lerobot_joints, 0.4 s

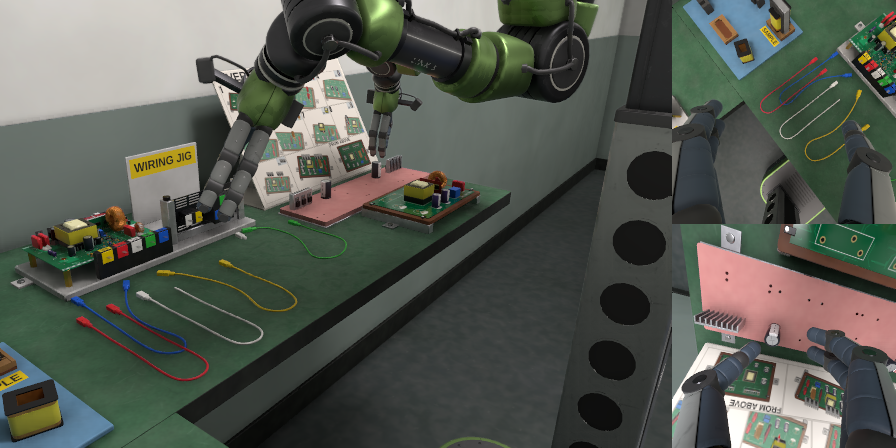R joints -11 1 92 -40 -83 -96, 502 -213 97, 7 0 -100, -35 94 -2, 51, tips 0 -35 145, 12 33 146, -12 33 146. L joints 70 -21 128 45 -95 64, 282 489 214, 30 40 -87, 73 -68 -6, 126, tips 0 75 145, 12 -74 147, -12 -74 147. Torso joints 837. Base. Camera -206 908 418, 56 -74 -37, -80 -60 1
{"right_j1.pos": -10.8, "right_j2.pos": 0.9, "right_j3.pos": 91.8, "right_j4.pos": -40.2, "right_j5.pos": -82.8, "right_j6.pos": -96.4, "right_grip.pos": 40, "right_thumb_x.pos": 0.0, "right_thumb_y.pos": -34.8, "right_thumb_z.pos": 145.4, "right_index_x.pos": 11.5, "right_index_y.pos": 33.0, "right_index_z.pos": 146.3, "right_middle_x.pos": -11.5, "right_middle_y.pos": 33.0, "right_middle_z.pos": 146.4, "left_j1.pos": 70.1, "left_j2.pos": -20.9, "left_j3.pos": 127.5, "left_j4.pos": 44.9, "left_j5.pos": -94.9, "left_j6.pos": 64.3, "left_grip.pos": 100, "left_thumb_x.pos": 0.0, "left_thumb_y.pos": 75.2, "left_thumb_z.pos": 145.4, "left_index_x.pos": 11.5, "left_index_y.pos": -74.1, "left_index_z.pos": 146.5, "left_middle_x.pos": -11.5, "left_middle_y.pos": -74.1, "left_middle_z.pos": 146.5, "t1.pos": 837.0, "forward.pos": 0.0, "left.pos": 0.0, "turn_left.pos": 0.0}

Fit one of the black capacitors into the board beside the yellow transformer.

{"right_j1.pos": -6.5, "right_j2.pos": 2.3, "right_j3.pos": 87.0, "right_j4.pos": -33.7, "right_j5.pos": -65.8, "right_j6.pos": -120.9, "right_grip.pos": 40, "right_thumb_x.pos": 0.0, "right_thumb_y.pos": -34.7, "right_thumb_z.pos": 145.4, "right_index_x.pos": 11.5, "right_index_y.pos": 33.3, "right_index_z.pos": 146.3, "right_middle_x.pos": -11.5, "right_middle_y.pos": 33.3, "right_middle_z.pos": 146.4, "left_j1.pos": 70.1, "left_j2.pos": -20.9, "left_j3.pos": 127.5, "left_j4.pos": 44.9, "left_j5.pos": -95.0, "left_j6.pos": 64.3, "left_grip.pos": 100, "left_thumb_x.pos": 0.0, "left_thumb_y.pos": 75.2, "left_thumb_z.pos": 145.4, "left_index_x.pos": 11.5, "left_index_y.pos": -74.1, "left_index_z.pos": 146.5, "left_middle_x.pos": -11.5, "left_middle_y.pos": -74.1, "left_middle_z.pos": 146.5, "t1.pos": 837.0, "forward.pos": -0.1, "left.pos": 0.0, "turn_left.pos": 0.0}
